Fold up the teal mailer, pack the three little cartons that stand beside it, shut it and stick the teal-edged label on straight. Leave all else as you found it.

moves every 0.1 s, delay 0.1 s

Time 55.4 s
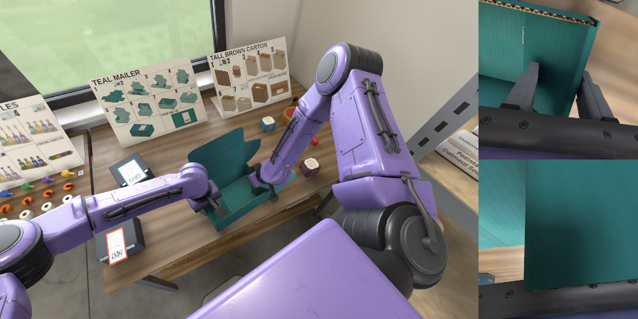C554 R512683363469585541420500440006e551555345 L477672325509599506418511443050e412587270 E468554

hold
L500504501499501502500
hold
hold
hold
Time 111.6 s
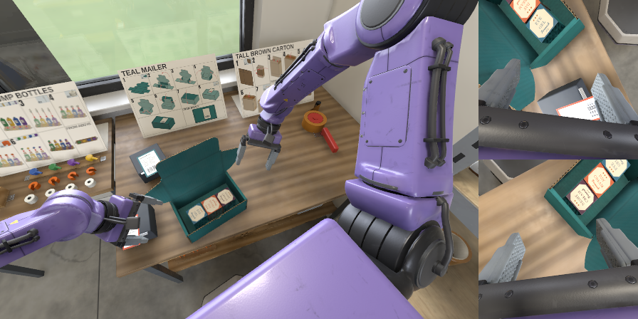C554 R511640351469586460405471513094e553526329 L438640304541587527482536409094e377560222 E468554

R492485534469539502500 L487464529485463466500e496509487
R491484534469539502500 L490465537485463466500e499507500
R491484535470539502500 L491466541485463466500e500508506
R490485536471537501500 L494469543486464468500
R484489538475532501500 L507487540489472476500
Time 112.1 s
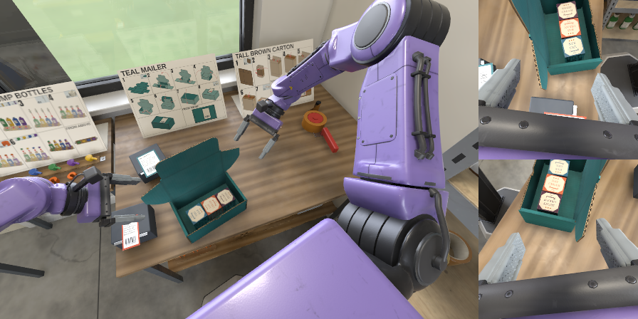C555 R508634363446569451424484563094e557534335 L434627315560572535536515408094e376562219 E468554

R476494540480525501500 L520508536493482484500
R465501543488516501500 L527522529
R458507544 L525524521
R460509538 L517517513
R467508528
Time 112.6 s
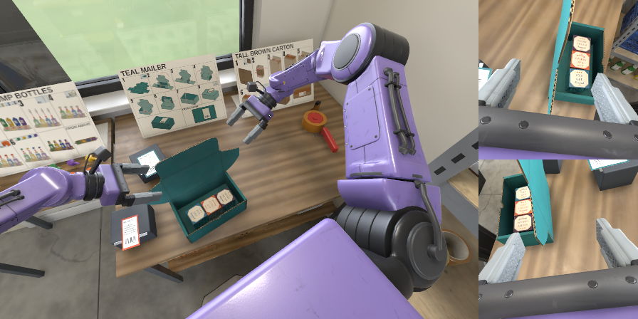C555 R497633379432558454444501583094e555547341 L440630327564564542555499417094e378565229 E468554

R479505516
hold
hold
hold
hold
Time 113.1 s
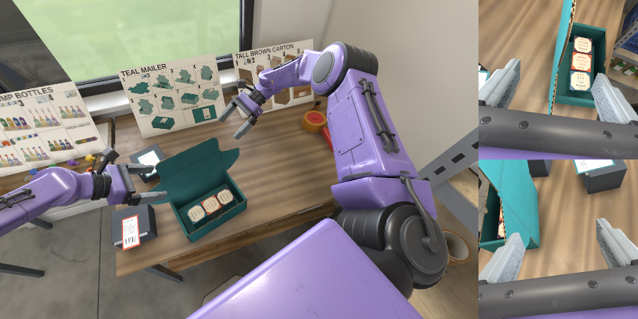C554 R490635385432558455445500583094e549555344 L442632328564564542555500417094e379565232 E468554

R500500500500500500500
R500500500
hold
hold
L506506504
L513512508e504507512
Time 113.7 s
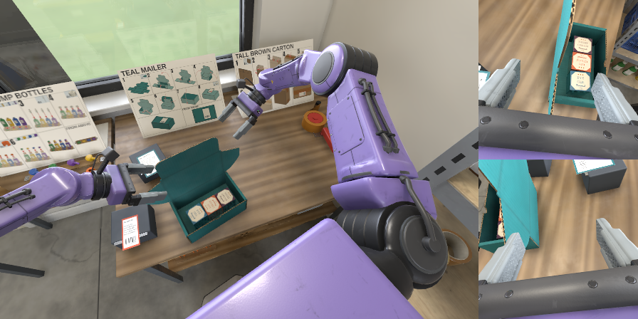C555 R490635385432558455445500583094e549556344 L442632328564564542555500417094e379566232 E468554

L518518511e507509519
R499501499 L520519513500500500460e508510520
R493509495 L515515509500500500460e507509517
R486519489 L509508505500500500460
R481527484 L503503501500500500460
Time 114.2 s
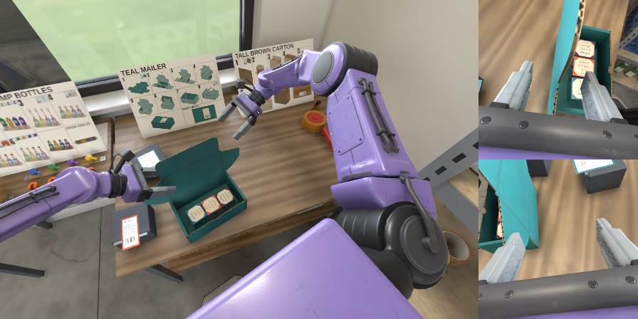C555 R488637383432558455445500583094e548556344 L448638332564564542555499417054e381569239 E468554

R479529482 L500501499500500500460
R484522486 L500500499500500500476
R493513491
R507505489
R519501483 L500500500
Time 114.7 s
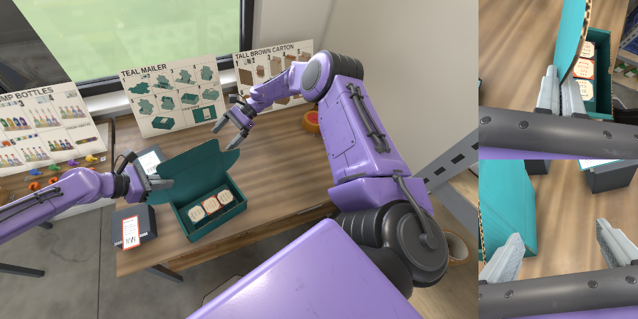C555 R483645379432558454444500583094e545559345 L449638332564564542555499417007e381569239 E468554

R523500477
R521499474e514478494
R514500472
R507500469 L499500500500499500500
R499500467 L499500500
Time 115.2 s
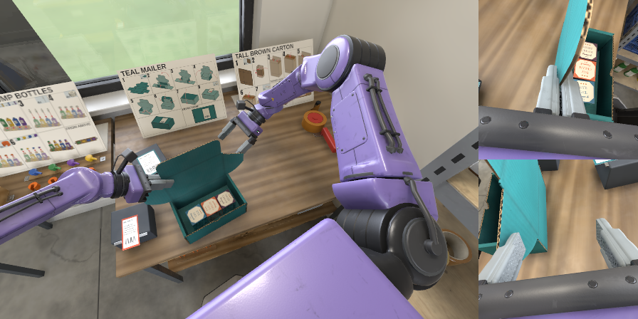C555 R490645370432558455445500583093e550552343 L449638332564564542554500416007e381569239 E468554

R492499466
R485499469
R479499472
R473500478
R471500483499500500491
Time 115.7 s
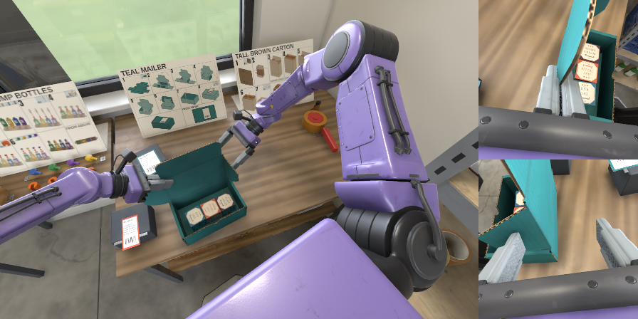C554 R487645359432558455444500583094e551546341 L448638332564564542554500416007e381569239 E468554

R474500484
R480500482499501500466
R491500479
R500499479
R504500484
